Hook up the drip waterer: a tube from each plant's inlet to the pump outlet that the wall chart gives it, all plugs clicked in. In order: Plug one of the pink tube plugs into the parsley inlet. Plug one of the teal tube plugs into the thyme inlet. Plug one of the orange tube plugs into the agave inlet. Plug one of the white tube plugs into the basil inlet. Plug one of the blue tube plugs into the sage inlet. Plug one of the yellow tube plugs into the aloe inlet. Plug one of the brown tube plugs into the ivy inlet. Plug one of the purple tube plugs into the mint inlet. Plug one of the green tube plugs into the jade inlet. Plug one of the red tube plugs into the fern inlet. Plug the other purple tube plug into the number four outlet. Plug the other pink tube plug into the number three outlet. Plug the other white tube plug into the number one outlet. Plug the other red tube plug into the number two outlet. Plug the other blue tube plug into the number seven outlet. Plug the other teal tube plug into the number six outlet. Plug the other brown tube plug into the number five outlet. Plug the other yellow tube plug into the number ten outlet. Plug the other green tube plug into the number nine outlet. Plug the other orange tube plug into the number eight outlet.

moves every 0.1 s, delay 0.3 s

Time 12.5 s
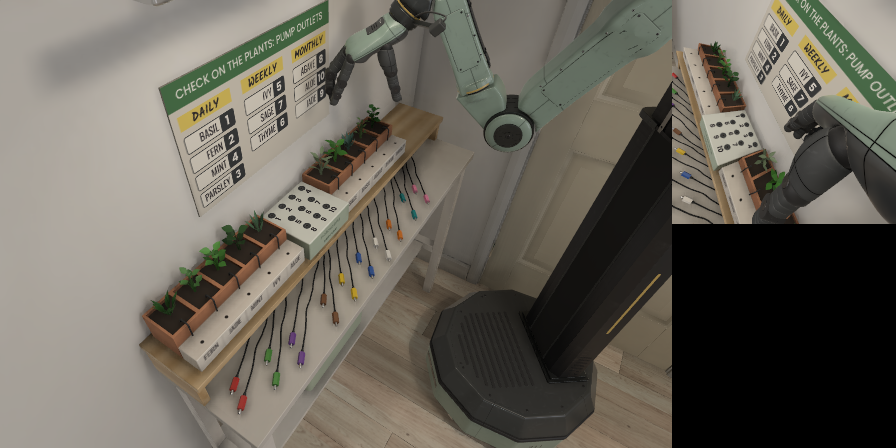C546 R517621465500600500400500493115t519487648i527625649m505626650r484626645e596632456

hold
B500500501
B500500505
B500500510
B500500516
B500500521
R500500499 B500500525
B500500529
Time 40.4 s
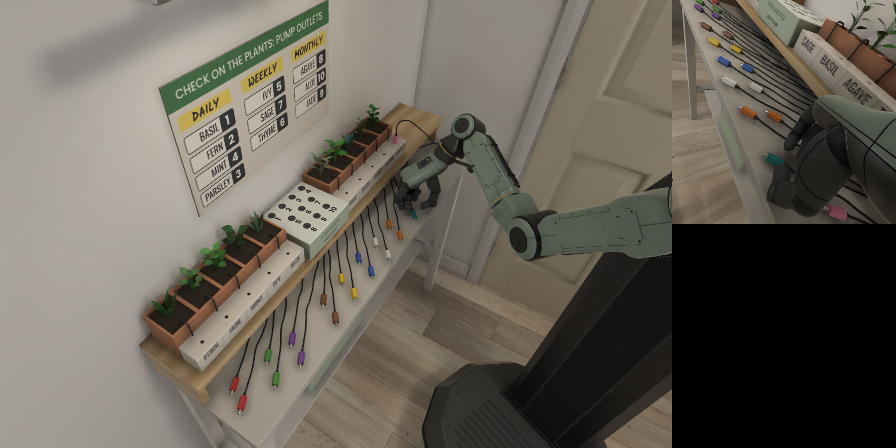C546 R558717476501598482401500490012t522534629i523578631m508552589r487548579e612674413

R499501500
R498504500
R498507501
R498508501t500501500i500498500
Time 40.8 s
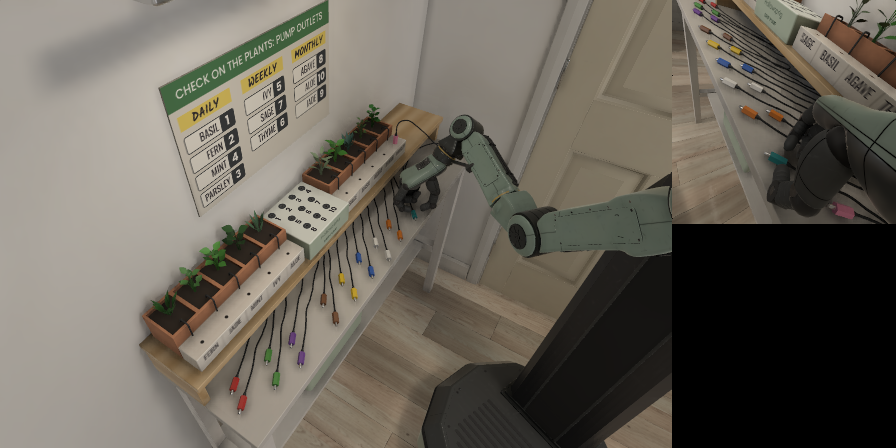C546 R558718475502598479400500491012t522534629i523578631m508552589r487548579e612673413

R499507500t500504500i501495500
R500506500i501495500
Rt500504500i501495500
Ri500495500
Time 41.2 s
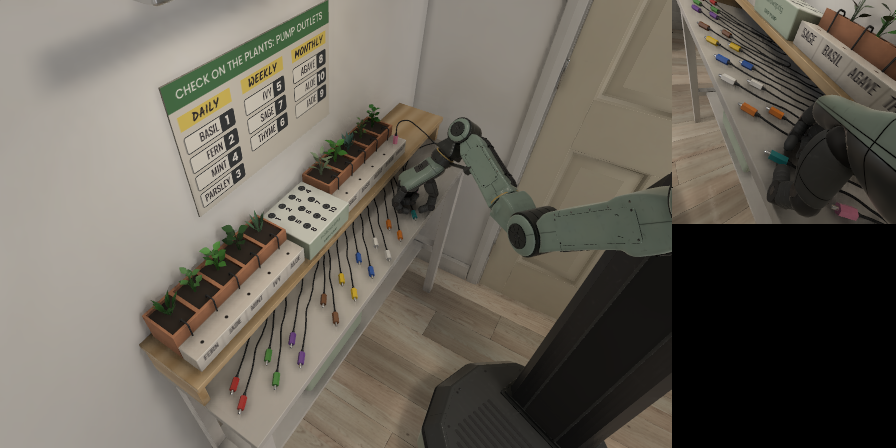C546 R557721476502598479400500491012t522534629i523578631m508552589r487548579e611673414

Ri500495500
Rt500502500i501495500
Rt500498500i500499500
Rt500505497i501494496m500500498r500500499
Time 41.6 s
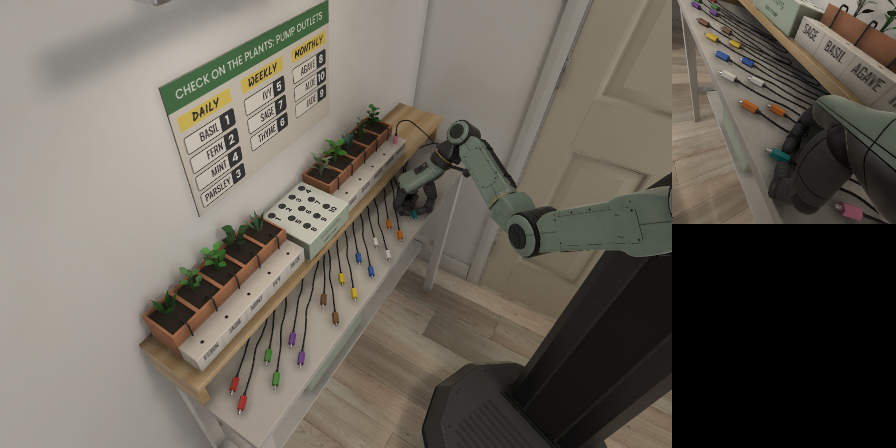C546 R557722476502598479400500491004t522539629i524572631m508552589r487548579e611673413

Rt501512493i502488492m500500496r500500496
R500499500t502518491i503484490
R500494499501500500500t502516493i503486492m500500496r500500496
R500488499502499501500t502517493i502484492m500500496r500500497
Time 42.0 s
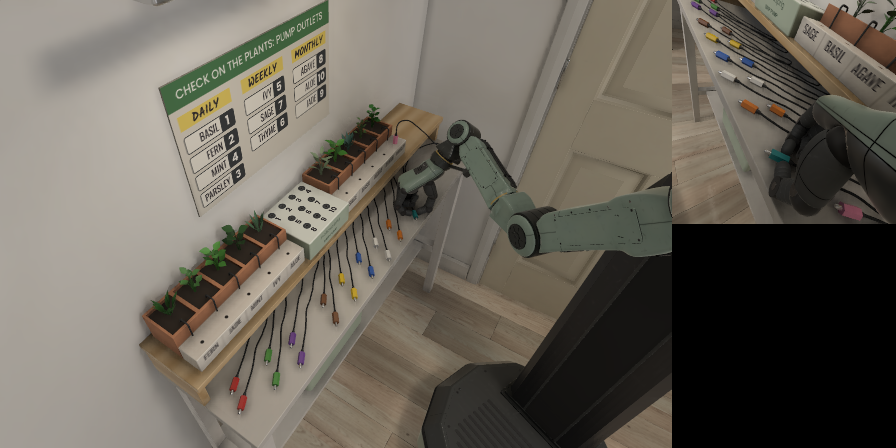C546 R557722476502598479400500491003t522539628i524568631m508552589r487548579e611673413

R499478500507499502500t501513494i501487493m500500496r500500497
R498469500512498503500t501508496i501491495m500500496r500501497
R496464500517497505500i500492496m500500496r500501497
R495463501521497506500t502509496i502490495m500500496r500501497
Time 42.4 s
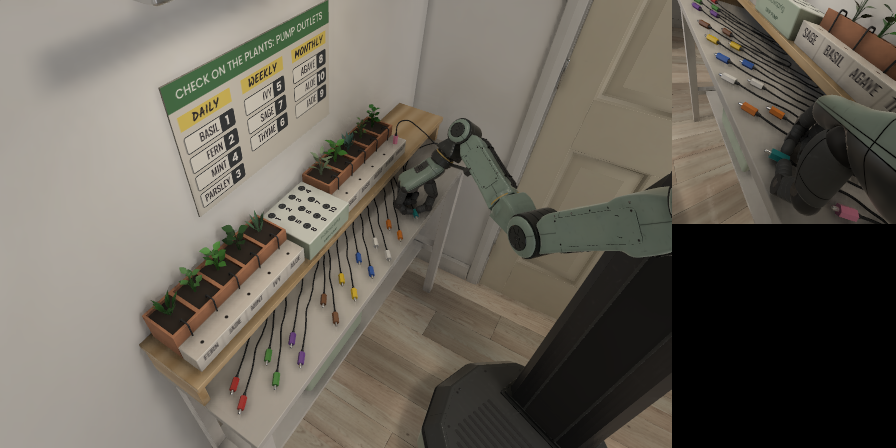C546 R557720476502598481400500490000t522542628i526567630m508552584r487548574e611674413

R493464503523497507500t502512495i502489494m500500497r500501497
R491467505523497507500t502513493i503487492m500501498
R489471507523497506500t502515492i503485491r500501498
R488474508524496506500t502517491i503484489m500501499r500502499
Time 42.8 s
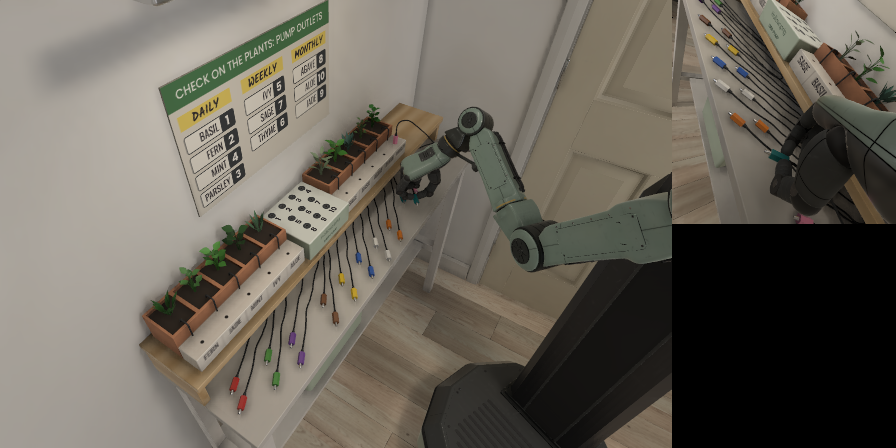C546 R556705477495600506401496487000t522541628i525567631m508552578r487549570e613679406

R487477510524496507500
R487480511523497507500t503519490i503482489
R486482512523497507500
R486485514523497507500
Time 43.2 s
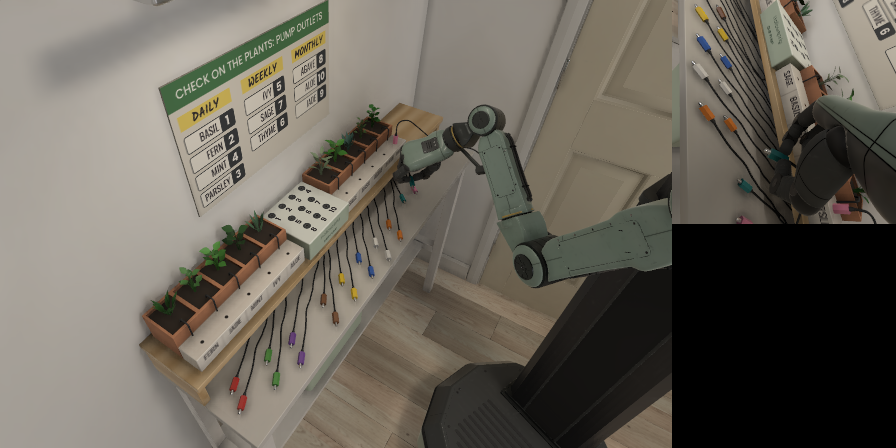C546 R551691481484590540403492479000t523541628i526566630m508553576r487551567e613683399

R486487516523497507500
R486490516523497507500
R486493518523496507500
R487497519523496506500
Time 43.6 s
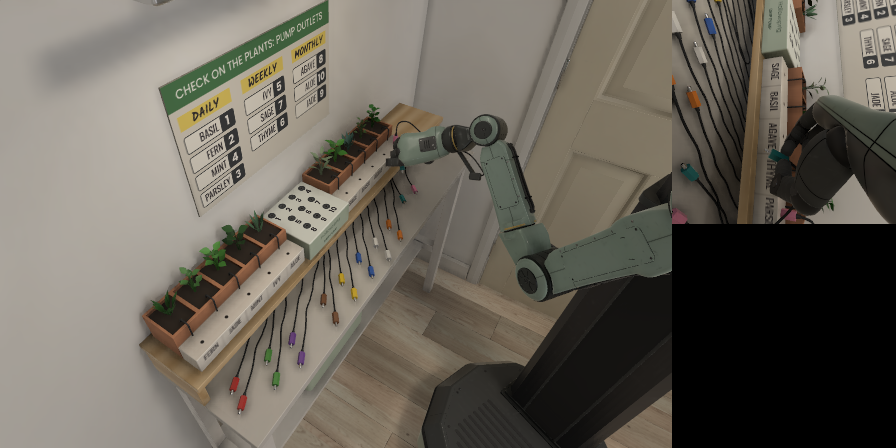C546 R544682488473569567405491472000t522541628i525566631m508554576r487552567e614686393

R490501519521497506500
R492503517518498506500
R495504513513499504500
R497503507508499502500
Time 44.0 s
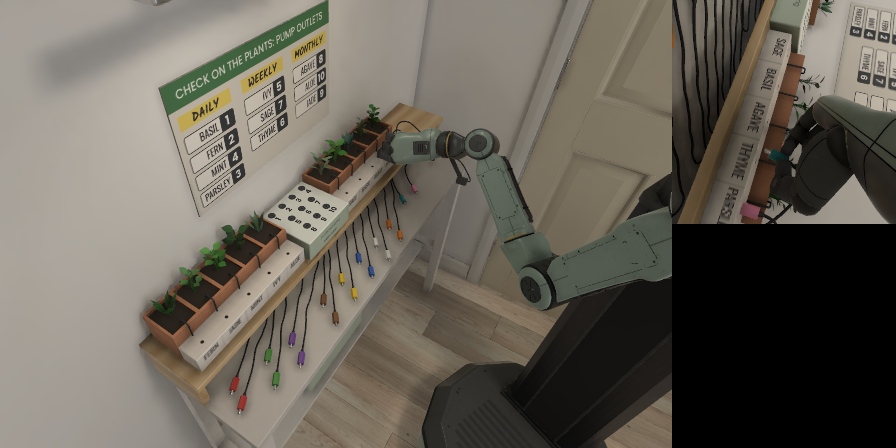C546 R537677497464539584407493463000t522541628i525566631m508554576r487552567e615687389

R499502503504499501500t503517492i504483490
Rt502513494i503487492m500501499r500500499
Rt502509496i502491495
hold
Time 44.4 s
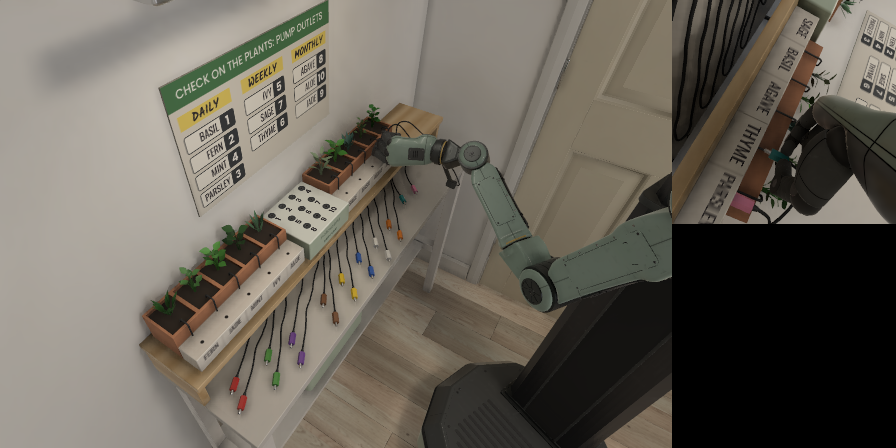C546 R535677503460519589408495460000t523541628i525566631m508554576r487552567e616688389

hold
Rt501509496
hold
hold
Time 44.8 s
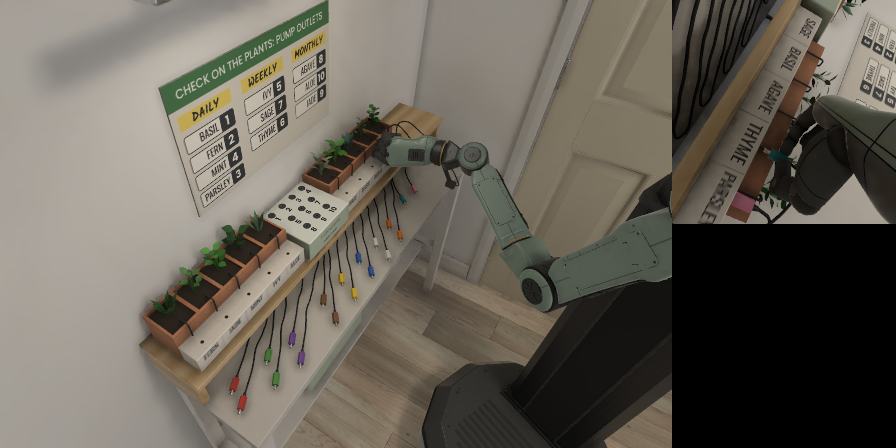C546 R535678503459518590409495459000t523541629i525566631m508555575r487552567e616688389

R500500500501500501500
R500501500
R501503500501501501500
R501504500502501502500
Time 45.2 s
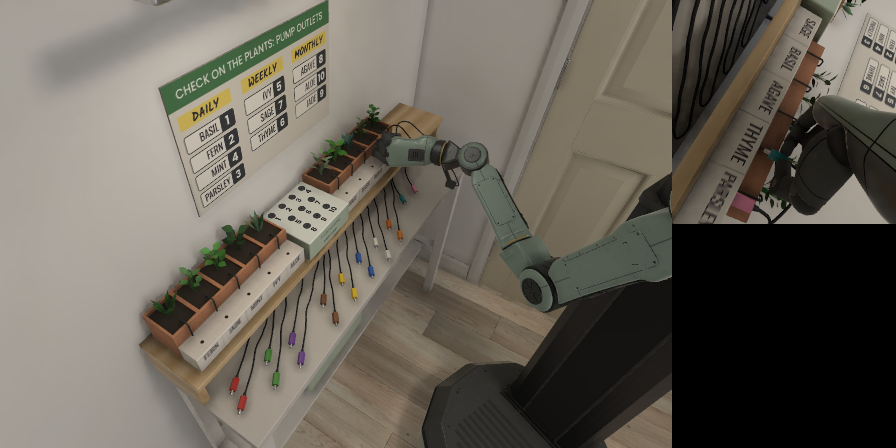C546 R535678503459518589409495459000t523541629i525566631m508555575r487552567e616688389

R500506499
R500507500
R499507500
R500506500t502511495i502489494m500499501r500500501
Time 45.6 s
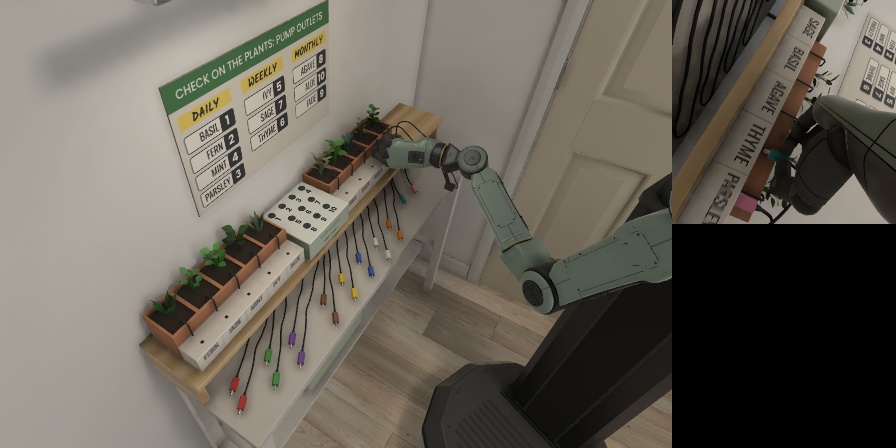C546 R535679503460516590408494460000t523541629i525566631m508555575r487552567e616688388

R500505500t502513494i502487492
Rt503514493i503486491
Rt503516492i503484490
Rt504518491i504482489
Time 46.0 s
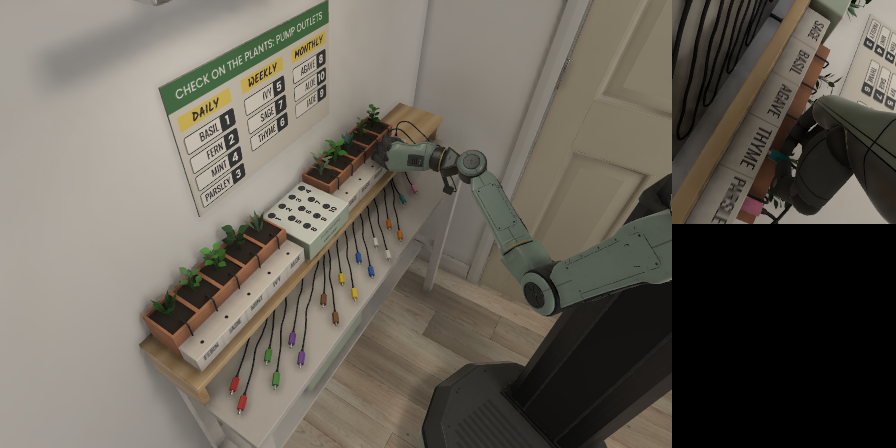C546 R535681503460515590408494460000t522541628i525567631m508554575r487552567e616688387

Rt504519490i504482488
R499503501500499498500
hold
R499504500500500497500
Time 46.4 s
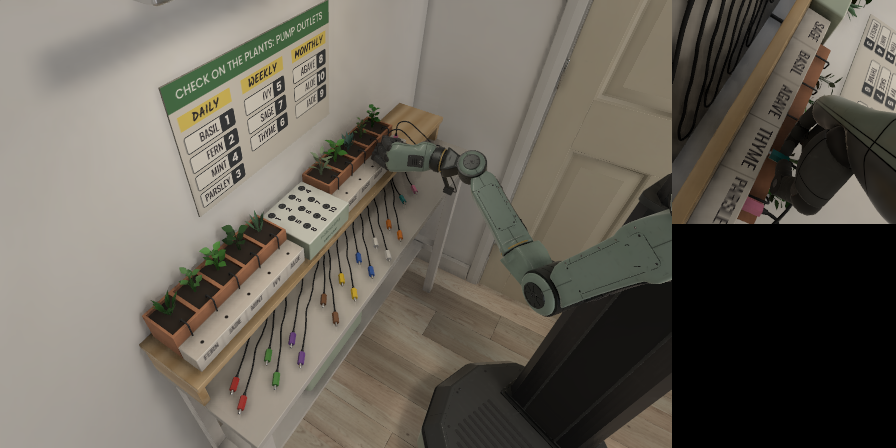C546 R535681503460515590408494460000t522542628i525567631m508554576r487552567e616688387

R499505500500500496500
R499507500
R499508501
R500510501
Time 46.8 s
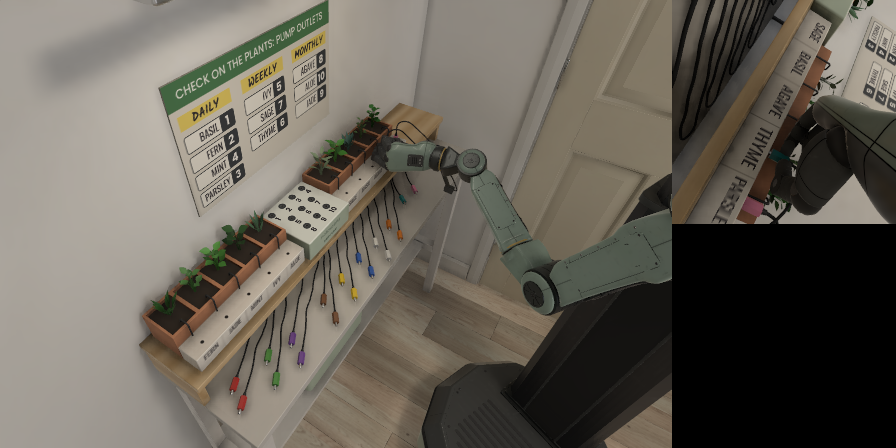C546 R535681503460516590409496460000t522542628i525567631m508554576r487552567e616688387

R500511500
R500511500
hold
hold
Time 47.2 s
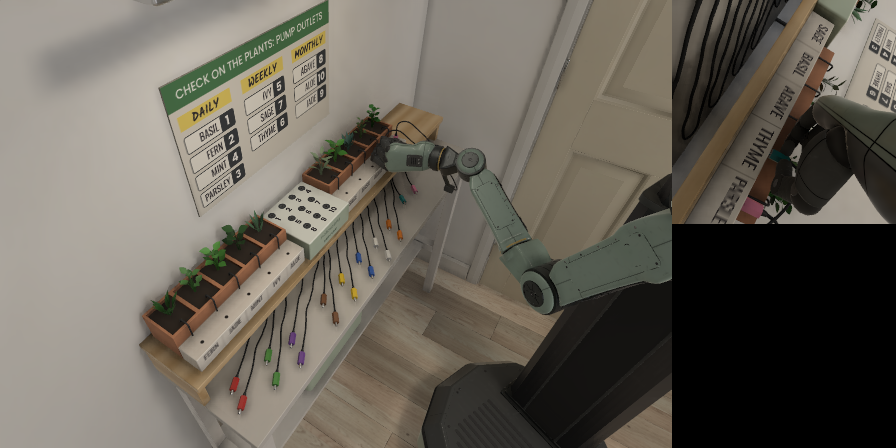C546 R534682503460516590409498459000t521542628i525567632m508554576r487552567e616688388

R500504501
R500501501
R500499501
R500496501
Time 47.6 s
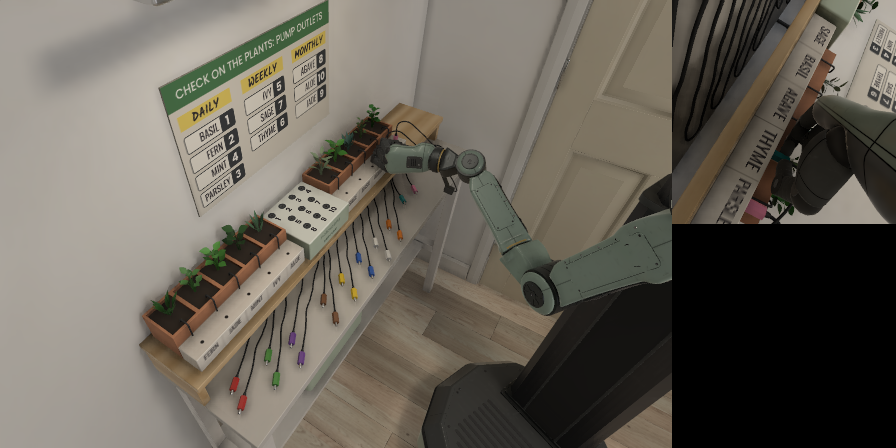C546 R534683503460516590409498460000t521542628i525567632m508554576r487552567e616688387

hold
Rt504517492i504483489
R500497500t504518491i504482488
hold
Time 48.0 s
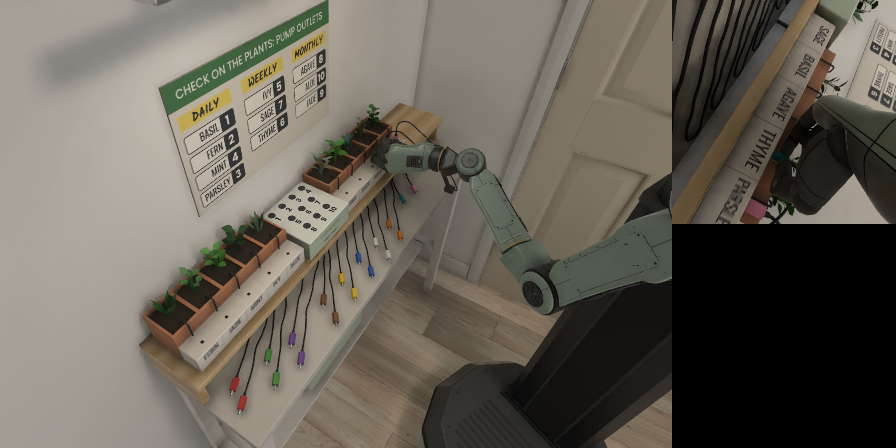C546 R534682503460517590409498459000t523542628i525567631m508554576r487552567e616688388

hold
R500501500
R500505500
R500507500
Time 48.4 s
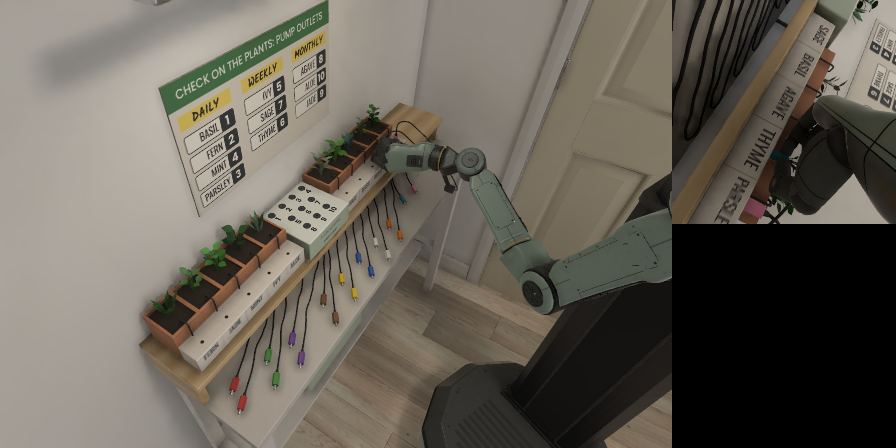C546 R534682503460517590409498460000t524541629i525566631m508554576r487552567e616688388

R500509500t502514493i503486491
R499506500t501505498i501494497
R500504500t501500500i500499500
R500502501t501499500i500501500
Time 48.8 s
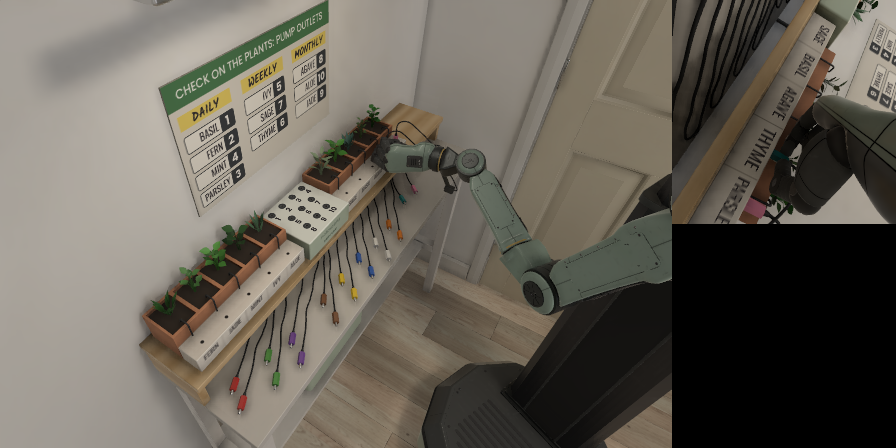C546 R534682503460516590409498459000t523541629i525566631m508554576r487552567e616688387

Rt501499500
Rt501498500i500501500
R500501500t501497500i500503500
R501500498t500494500i499507499m500499503r500499503
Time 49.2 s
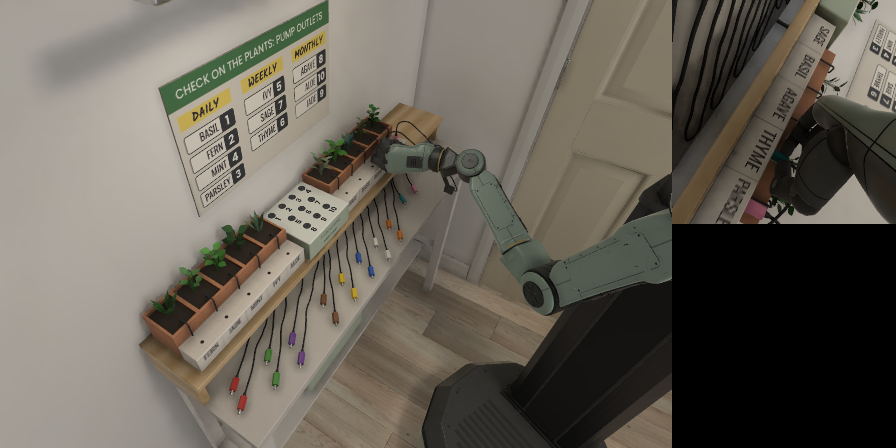C546 R534682503460517590409498459001t523541629i524567632m508554576r487552567e616688387

R502499495t499499500i499505499m500499506r500498505
R505498490t499498500i499504499m500500507r500497507
R507497485498501499500t499496500i499505500m500500507r500498507
R508498481494501498500m500500507r500499506
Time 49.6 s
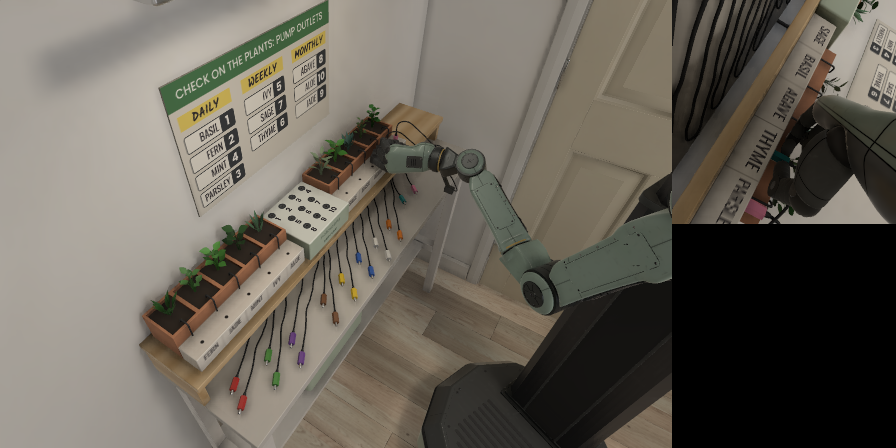C546 R534683503460517590409498459006t524537628i524571631m508553577r487552568e616688387

R508500479490502498500t500498500r500500504
R509505478486503497500t500501500m500500503
R508508478482504496500r500500501
R507511479479505495500m500500501r500500501
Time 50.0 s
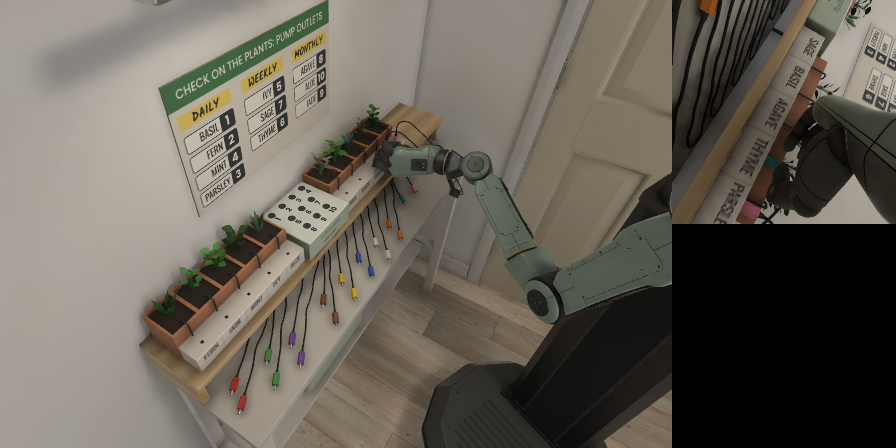C546 R537682497461521590408498460013t522533628i523578631m508553586r487549577e618690382

R506513479478505495500
R504514479478504495500
R503515479478504495500
R503517480477505495500
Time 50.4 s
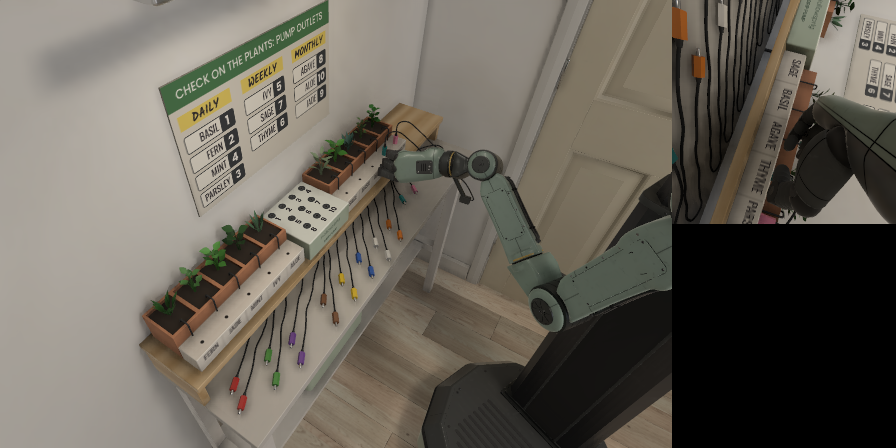C546 R541686487468546583406494467013t522534628i523579631m508552589r487549579e619691379

R503517480477505495500
R503517481478504495500
R502518481478504495500
R501519482477505495500
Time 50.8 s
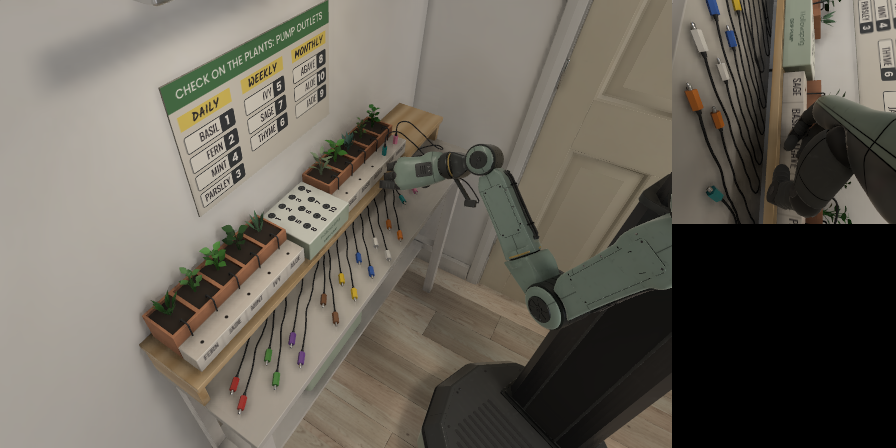C546 R544694476478573565403491477013t522534628i523579631m508552589r487549580e617690381

R501519483477505494500
R502521484477504495500
R502522485478504495500
R501522487480504495500
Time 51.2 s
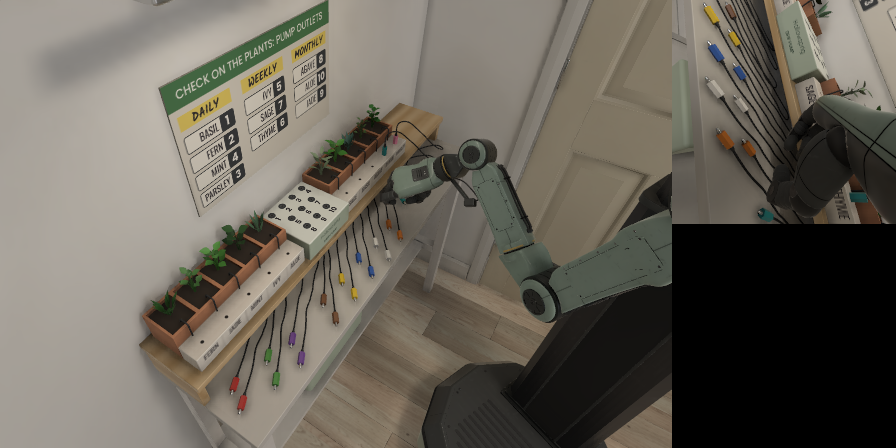C546 R545703467488592538401493487013t522534628i523579631m508552589r487549580e615689385

R500520490482504496500
R500515494486503497500
R500509497492502498500
R500504499496501500500
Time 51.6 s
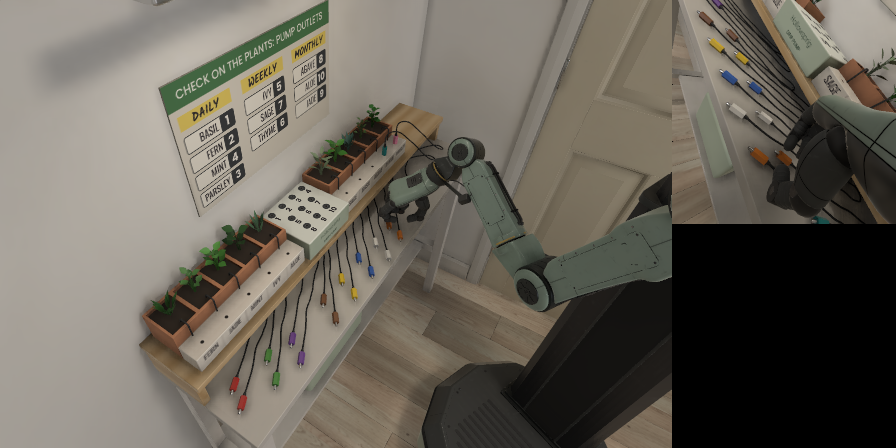C546 R546713459497600506400498495013t522534628i523579631m508552589r487549580e612687389

R500501499499500500500
hold
hold
R500502499
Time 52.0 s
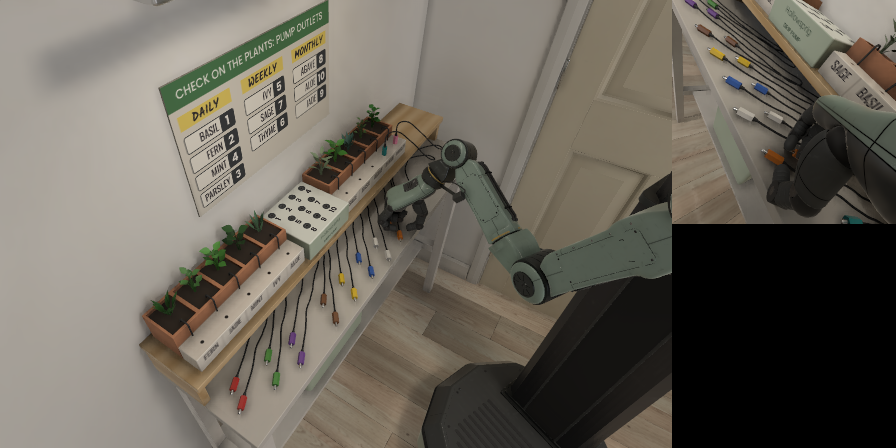C546 R546718456500600491400500498013t522534628i523579631m508552589r487549580e611685392

R499504499500499500500
R498506499
R497508500500499500500t500501500i500498500
R498508500t500505500i501495500
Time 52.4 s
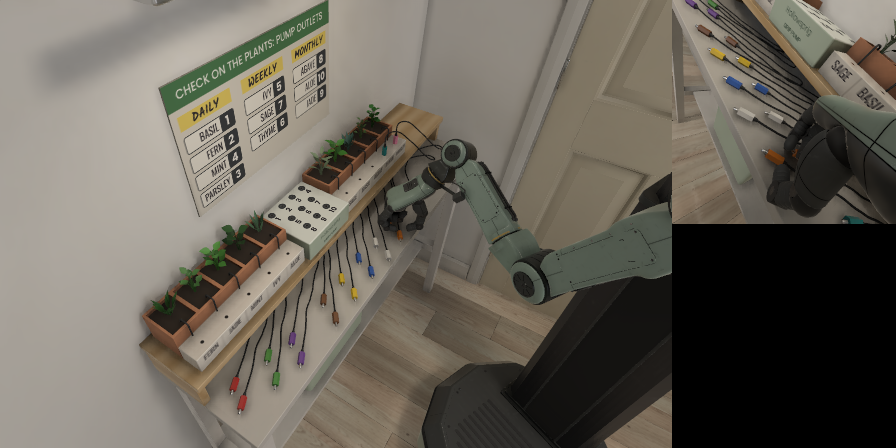C546 R546718456501600491400500498013t522534628i523579631m508552589r487549580e611686392

R499506500i501495500
Ri501495500
R501501499i501495500
R501501500500499500500t500501500i500495500
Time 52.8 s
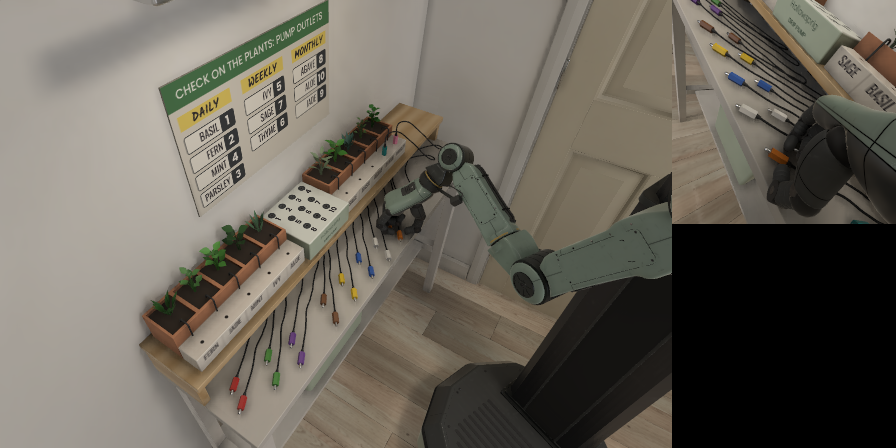C546 R545722456501600491400501497010t522535629i523577631m508552589r487549580e611685392

Rt500502500i500495500
R500501500500500500500t500498500i500499500
Rt500505497i501494497m500500499r500500498
Rt501513494i502488493m500500496r500500496
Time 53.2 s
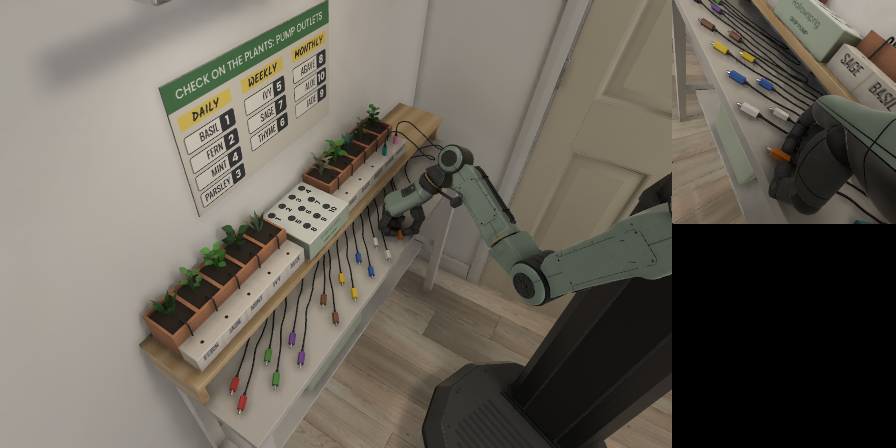C546 R545722456501600491400500496003t522539629i525570631m508553589r487549580e611686392

R500500500t502518491i503484490
R500496500m500500496r500500496
R500492500501500501500t503518491i503484491m500500496r500500497
R500486499505499502500m500500496r500500497
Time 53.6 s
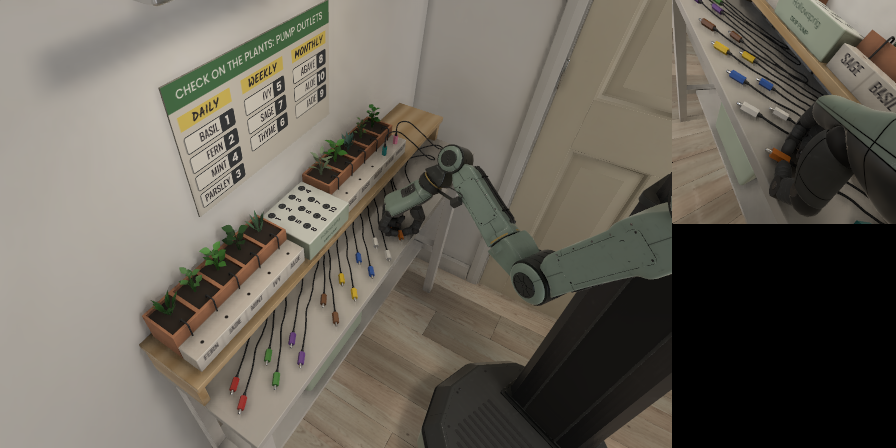C546 R545723456501600491400500496001t522540628i525567630m508553588r487549578e611686392

R500479499509498502500t502517492m500500496r500501497
R499472499514497504500i503483490m500500496r500501497
R498469500518496505500
R496468502520495505500m500500497r500501497
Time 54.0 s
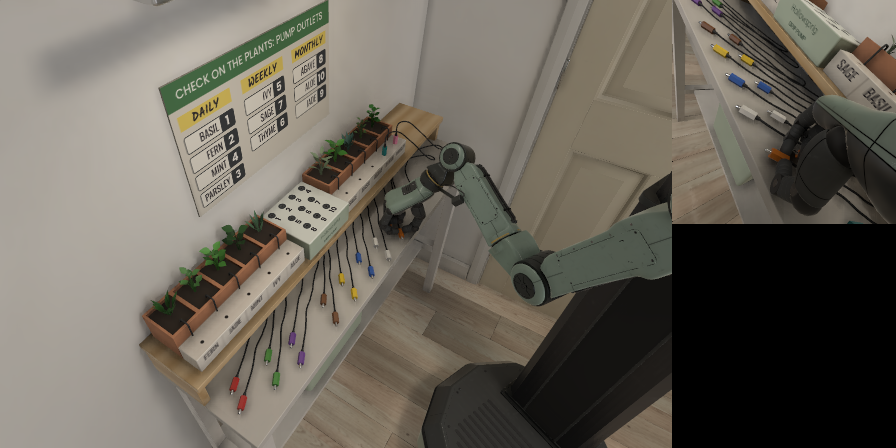C546 R545719456499600495400499495000t522542627i526567630m508553582r487549573e612686391

R494468504522495506500
R493470506522495507500i504483489m500501498r500501498
R491471509522495507500
R490473512522495506500
